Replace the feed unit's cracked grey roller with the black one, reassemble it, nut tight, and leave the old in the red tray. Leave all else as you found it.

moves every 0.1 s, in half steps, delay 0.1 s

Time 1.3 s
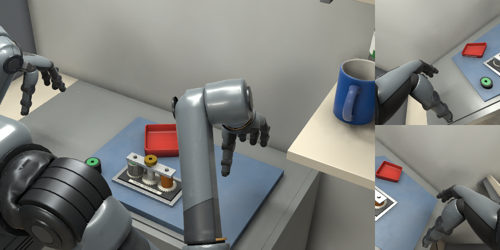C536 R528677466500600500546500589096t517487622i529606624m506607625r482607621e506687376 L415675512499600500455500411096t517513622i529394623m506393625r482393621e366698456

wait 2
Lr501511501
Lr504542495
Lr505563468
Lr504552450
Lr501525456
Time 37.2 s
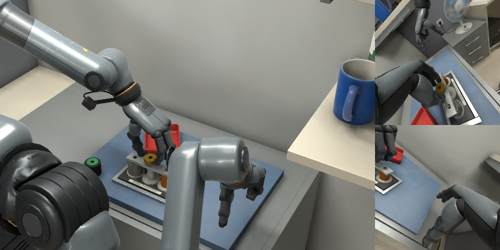C536 R527694447500600500552500586096t517487622i529606623m506607625r487540567e490691353 L479698489500600501413500549030t517477623i526429625m506430625r487460567e379611503

L500500500500566500500e529560500
L501502502501594502500
L503500501501610502500e589550472
L503502501501618502500
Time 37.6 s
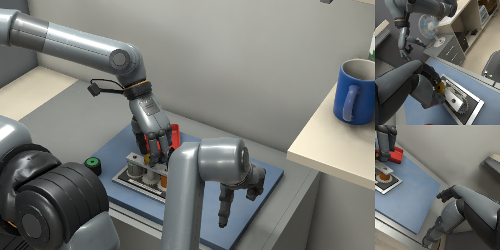C536 R527694447500600500552500586096t517487622i529606623m506607625r487540567e490691353 L479698489500600501447499585030t517477623i526429625m506430625r487460567e385625503

L504500499501620502500e616522437
L502502499502616503500
L500500500504598502500
L500500500504574502500e558498447
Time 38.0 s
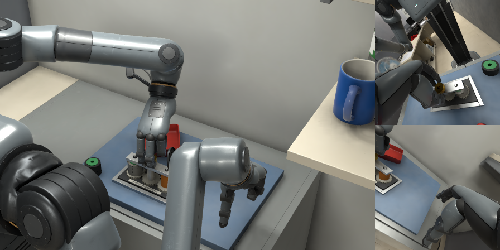C536 R527694447500600500552500586096t517487622i529606623m506607625r487540567e490691353 L480698489501600499532501595030t517477623i526429625m506430625r487460567e409631491

L501500502503542501500
L501500502503516501500
hold
hold
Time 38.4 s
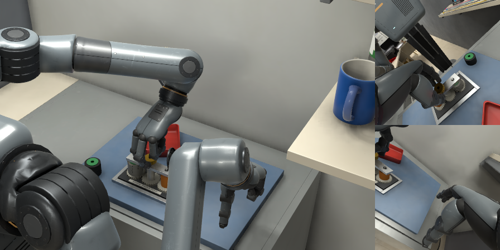C536 R527694447500600500552500586096t517487622i529606623m506607625r487540567e490691353 L480698489500600499563500578030t517477623i526429625m506430625r487460567e417631484

L500500500502492499500t500499500i500501500m500502500
L500500500500482500500t500494500i499507500m500508500
L498500501500458500500t500489500i499512500m500511500
L498500501500430500500t500497500i500504500m500501499e447492547
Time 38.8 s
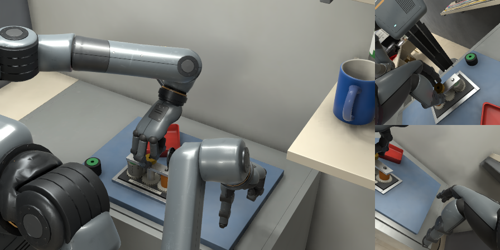C536 R527694447500600500552500586096t517487622i529606623m506607625r487540567e490691353 L480698489500600500558500581027t517475623i526431625m506432625r487460567e416631485

L499500503499406498500t500498499i500500499m500500498r500500499
L499500503499390498500t501491497i500502498m500503497r500500497
L499500503499382498500t502486496i500506498m500507497e385476562
L498498501499382498500t502488497i499507498r500500497
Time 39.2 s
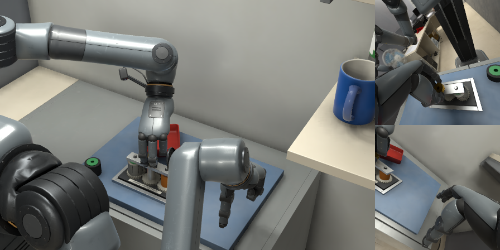C536 R527694447500600500551500586096t517487622i529606623m506607625r487540567e490691353 L480698489500600501497499600022t517471623i525432625m506433624r487460565e400630497

L498498501498394497500t502487497i499510498m500509498r500500497e415452531
L500498500498404497500r500500497
L500498500499420498500r500500497
L500498500499444498500t501487496r500500497
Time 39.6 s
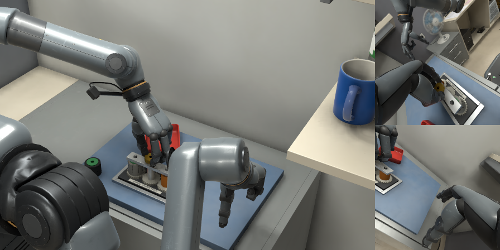C536 R527694447500600500552500586096t517487622i529606623m506607625r487540567e490691353 L479698489499600501426499567020t517470623i525433625m506435625r487460561e381619504

L500498500501464497500e498444489
L500498500501472497500t501488496i499508497m500506497r500499498
L501498502499472498500t501490497i500506498m500505498r500499498
L501498502500472500500t501491497m500504498
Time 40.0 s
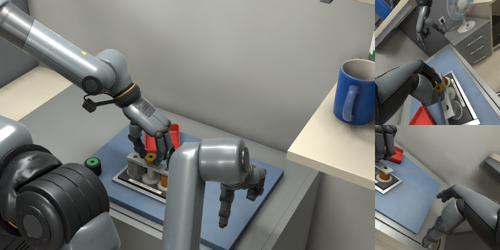C536 R527694447500600500552500586096t517487622i529606623m506607625r487540567e490692353 L479698488500600501408500539020t517471623i525433625m506435625r487459558e380607502

L500498500500474500500t501491498r500499499e527440472
L499498498500474500500e494492499
L497498499500472500500
L497500499499458498500
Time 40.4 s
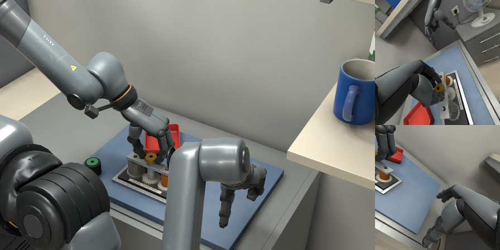C536 R528694447500600500552500586096t517487622i529606623m506607625r487540567e490691353 L480698488499600501402499520021t517471623i525433624m506435625r487458557e383599499

L499500498499436498500
L500498500499422498500t502490498r500499500e477570520
L500500500500410500500t502489497i499507498m500506498
L502500499500394500500t502487496i499508498m500507498e545538496
